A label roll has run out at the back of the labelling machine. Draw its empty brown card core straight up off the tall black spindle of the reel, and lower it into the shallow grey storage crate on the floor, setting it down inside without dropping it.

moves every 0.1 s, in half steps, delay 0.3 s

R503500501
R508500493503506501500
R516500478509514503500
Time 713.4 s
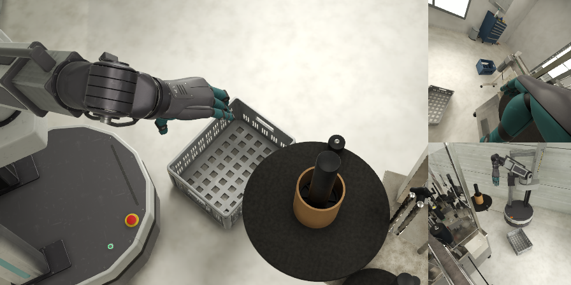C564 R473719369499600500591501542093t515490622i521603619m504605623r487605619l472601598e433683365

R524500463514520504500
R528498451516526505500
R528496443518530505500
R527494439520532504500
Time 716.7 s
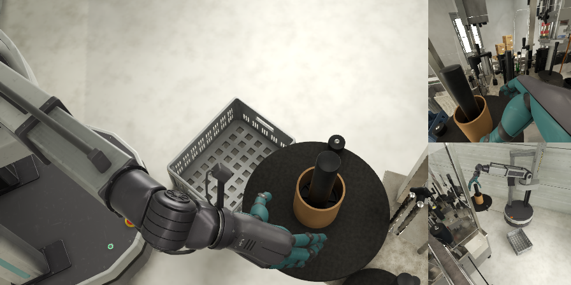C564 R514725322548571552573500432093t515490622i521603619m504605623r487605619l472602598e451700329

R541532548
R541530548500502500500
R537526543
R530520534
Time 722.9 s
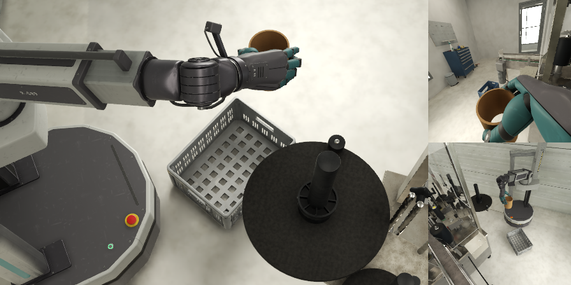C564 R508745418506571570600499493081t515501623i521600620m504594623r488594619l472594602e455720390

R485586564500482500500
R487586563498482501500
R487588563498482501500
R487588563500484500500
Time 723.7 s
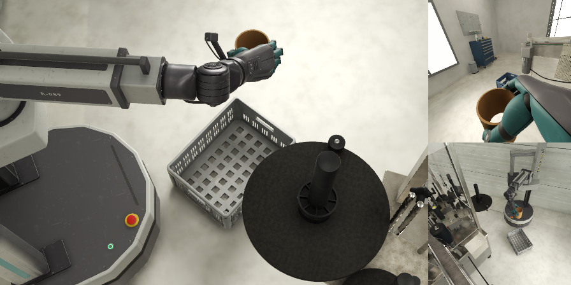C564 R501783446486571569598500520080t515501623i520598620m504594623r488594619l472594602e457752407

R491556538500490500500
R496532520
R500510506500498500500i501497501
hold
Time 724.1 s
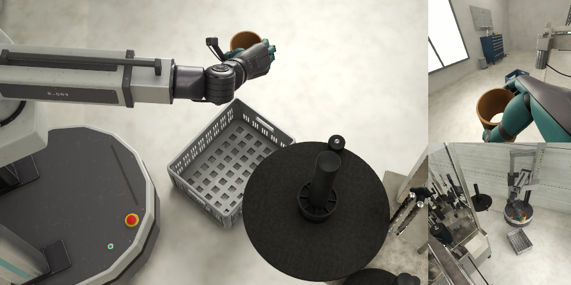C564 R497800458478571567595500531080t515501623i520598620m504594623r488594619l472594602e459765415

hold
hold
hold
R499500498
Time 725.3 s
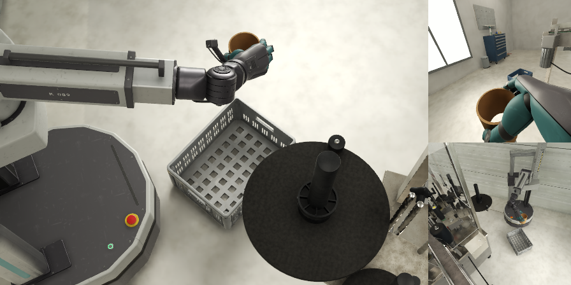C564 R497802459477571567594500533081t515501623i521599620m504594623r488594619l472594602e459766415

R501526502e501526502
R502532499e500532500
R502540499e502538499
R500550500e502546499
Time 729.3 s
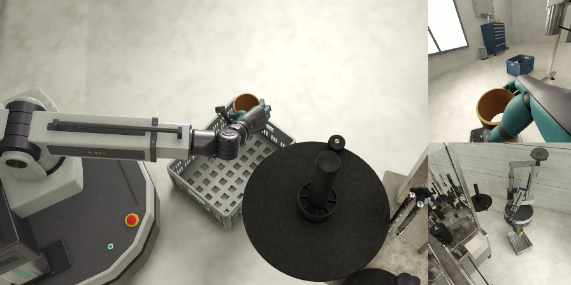C564 R497881459477571567594500533081t515501623i521599620m504594623r488594619l472594602e458845415

hold
R499530509
R496562520499498503500
R493586530
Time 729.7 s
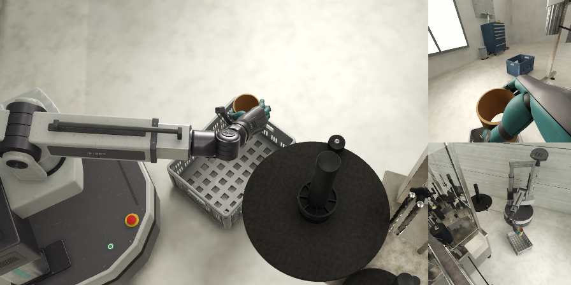C564 R497881459477571567594500533081t515501623i521600620m504594623r488594619l472594602e459845415

R490598533500498500500
R488602535500496500500
R488604540
R486604540500498500500
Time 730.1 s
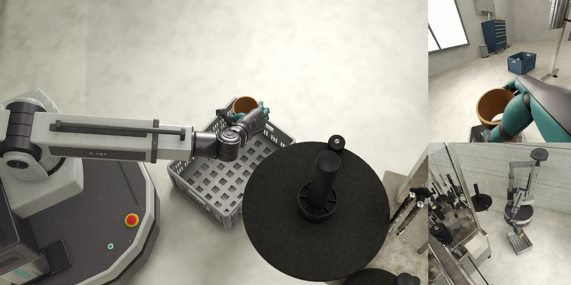C564 R495896464476571566594501534081t515501623i521600620m504594623r488594619l472594602e458859419

R486602540500498500500
R488602540498498501500
R488604540498496501500
R490604533
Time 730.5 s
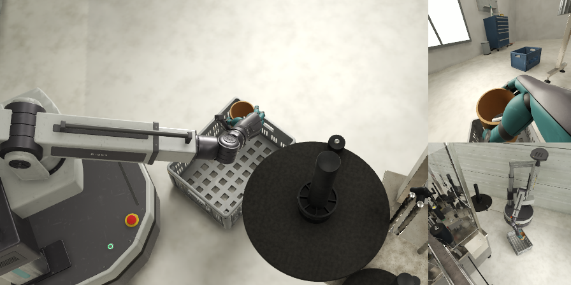C564 R493915471474570566593500536081t515501623i521600620m504594623r488594619l472594602e458873425

R490606526
R492610521
R495610516499498498500
R497610511
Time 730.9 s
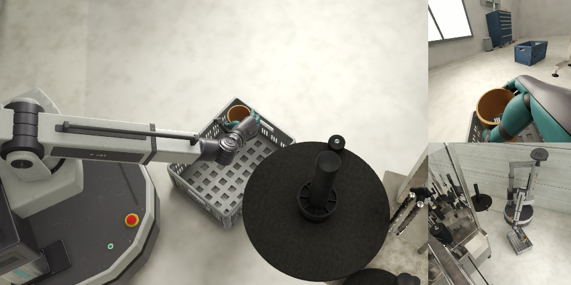C564 R490938479472570565592501538081t515501623i521600620m504594623r488594619l472594602e458893431

R498610507
R499606503
R498600501
R498588501
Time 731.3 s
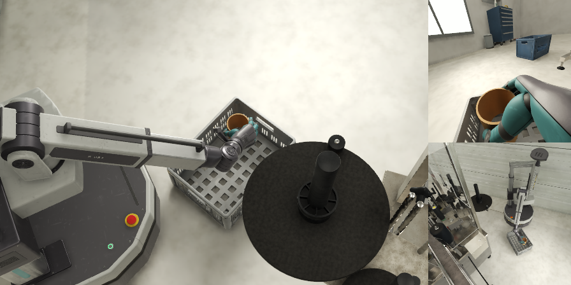C564 R488962483472570565592500539081t515501623i521600620m504594623r488594619l472594602e458914435

R500574500
R500558500
R500546500
R500530500
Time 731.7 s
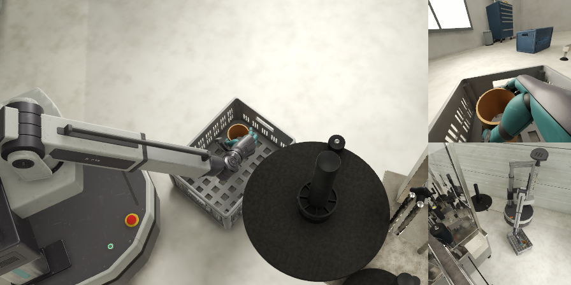C564 R488983484472570565592500539081t515501623i521600620m504594623r488594619l472594602e460934435

R500518500
hold
hold
hold
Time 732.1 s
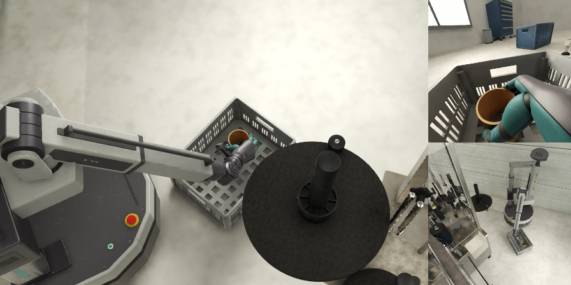C564 R488994484472571565592500539081t515501623i521600620m504594623r488594619l472594602e460944436

Rt499508500i500498500m500496500
Rt499500500i500501500m499500500
Rt500499500m500501500r500501500
R500502500l500501500
Rt499500500m500501500r500502500l500502499
Rt499500500m500501500r500502500
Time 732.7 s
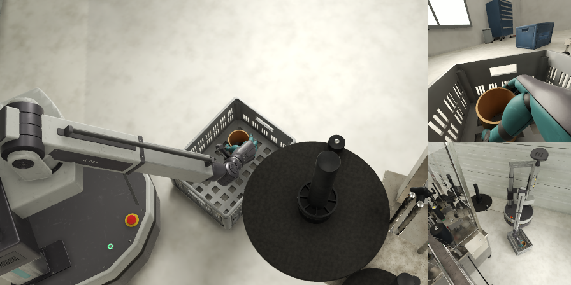C564 R488995484472571565592500539085t516499622i521602619m504595623r488594619l472594602e460944436

Rt499496500i500498500m500505500r500506500l500504498
Rt499491500i500499500m500509500r500510500l500506497
Ri500501500r500506501
Rt499496500
R501490497r500502500
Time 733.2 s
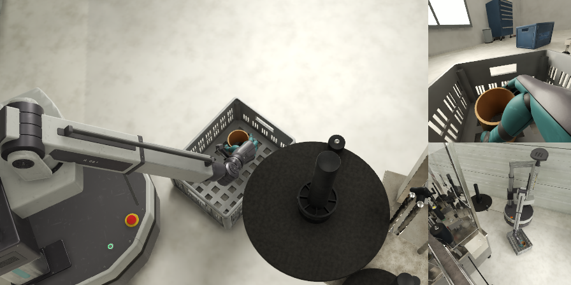C564 R488995484472571565592500539092t516494622i521601620m504600623r488601620l471598600e460944436

R503470495i500501500r500502499
R505444490
R506420487
R506402487
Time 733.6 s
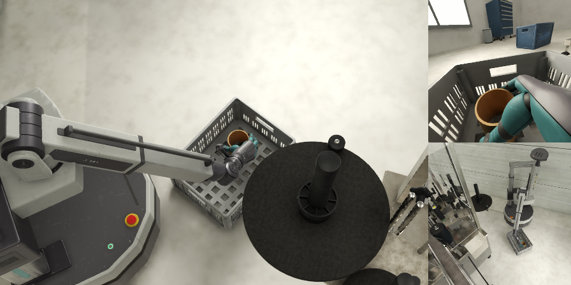C564 R488992483472571565592500539093t515490622i521603619m504605623r487605620l471601599e460942435

R506394492501500502500
R503392495
R503394495
R503406497
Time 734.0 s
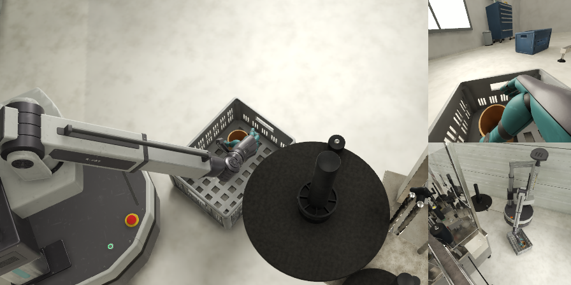C564 R490972481472571565592500539093t515490622i521603619m504605623r487606619l471601599e460923433

R501422497
R502448499
R502478499
hold
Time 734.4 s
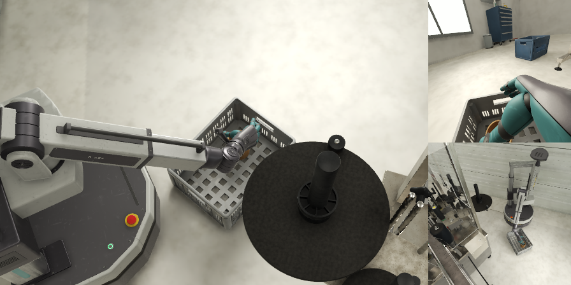C564 R490951480472571565592501539093t515490622i521603619m504605623r487606619l471601599e459904432

hold
hold
hold
R500502500
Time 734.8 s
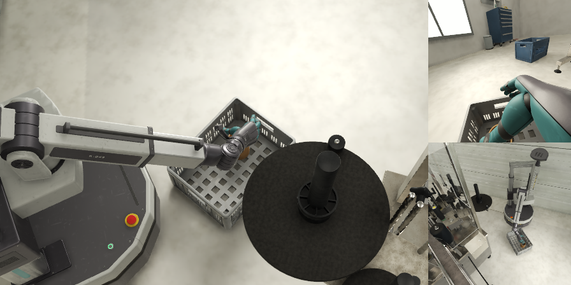C564 R490948480472571565592501539093t515490622i521603619m504605623r487606619l471601599e459902432

hold
R500502500
hold
hold
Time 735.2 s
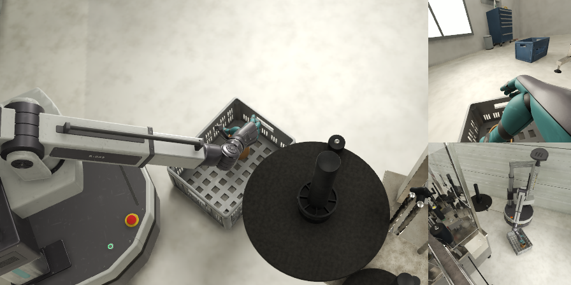C564 R490948480472571565592500539093t515490622i521603619m504605623r487606619l471601599e459902432

hold
hold
hold
hold
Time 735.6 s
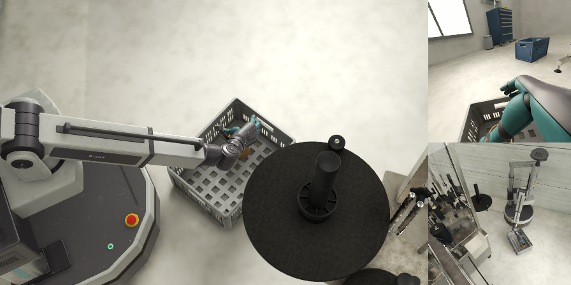C564 R490949480472571565592500539093t515490622i521603619m504605623r487606619l471601599e459902432

done
